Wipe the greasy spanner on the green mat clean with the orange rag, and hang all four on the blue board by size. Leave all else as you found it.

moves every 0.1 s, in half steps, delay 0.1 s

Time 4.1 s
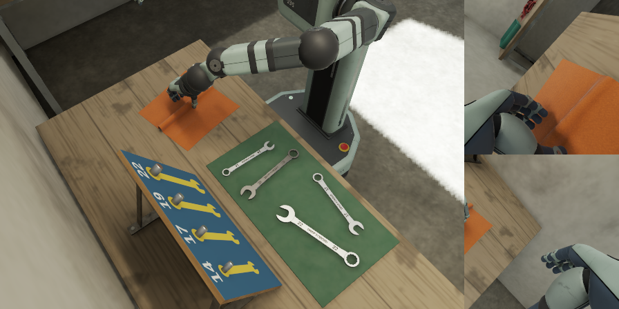C559 R437674489500600501419501442081t513490603i518589604m503590605r489590602e473626567 L457723433500600500574500432044t513489604i518433605m503432605r490432602e540653409

L504496501
hold
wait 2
L502500500
L502504500
L502508500
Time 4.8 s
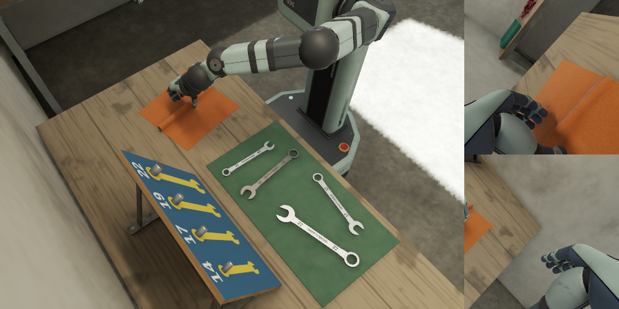C559 R437674489500600501419501442081t513490603i518589604m503590605r489590602e473626567 L457723433500600500574500433044t513489604i518433605m503432605r490432602e541653409

L502510500
L502510502500502500500
L502510502
L502510502
L502510500
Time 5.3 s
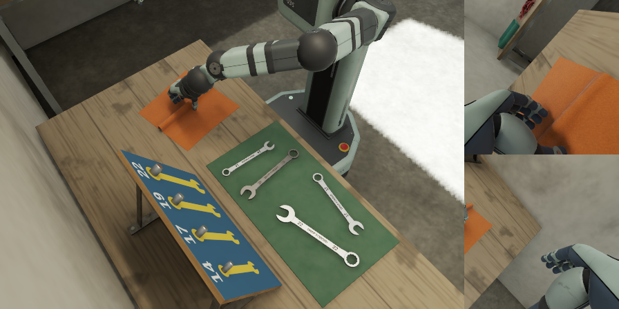C559 R437674489500600501419501442081t513490603i518589604m503590605r489590602e473626567 L457726433500600500573500432044t513489604i518433605m503432605r490432602e540655409

L502510500
L502510500
L502510502
L502510500
L502498500
